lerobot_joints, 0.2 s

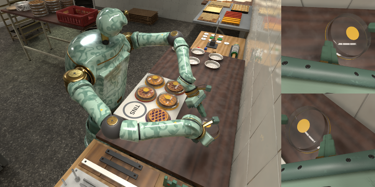R joints 96 29 -83 62 -97 63 -44, 719 -129 92, 39 53 -76, 81 -58 1, 0. L joints 117 11 -116 81 -126 57 55, 673 6 94, 62 -16 -77, -26 -97 -1, 0. Torso joints 246. Base. Camera 659 -704 790, -33 67 -66, 89 45 0
{"right_j1.pos": 95.6, "right_j2.pos": 29.1, "right_j3.pos": -82.7, "right_j4.pos": 62.0, "right_j5.pos": -96.8, "right_j6.pos": 62.5, "right_j7.pos": -44.4, "right_grip.pos": 0, "left_j1.pos": 117.0, "left_j2.pos": 10.6, "left_j3.pos": -116.3, "left_j4.pos": 81.3, "left_j5.pos": -125.9, "left_j6.pos": 57.1, "left_j7.pos": 54.7, "left_grip.pos": 0, "t1.pos": 246.5, "forward.pos": 0.0, "left.pos": 0.0, "turn_left.pos": 0.0}

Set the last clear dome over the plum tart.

{"right_j1.pos": 95.6, "right_j2.pos": 29.3, "right_j3.pos": -82.3, "right_j4.pos": 61.6, "right_j5.pos": -95.8, "right_j6.pos": 63.3, "right_j7.pos": -46.1, "right_grip.pos": 0, "left_j1.pos": 117.0, "left_j2.pos": 9.9, "left_j3.pos": -116.1, "left_j4.pos": 81.0, "left_j5.pos": -125.9, "left_j6.pos": 57.6, "left_j7.pos": 55.3, "left_grip.pos": 0, "t1.pos": 246.5, "forward.pos": 0.1, "left.pos": 0.0, "turn_left.pos": 0.0}
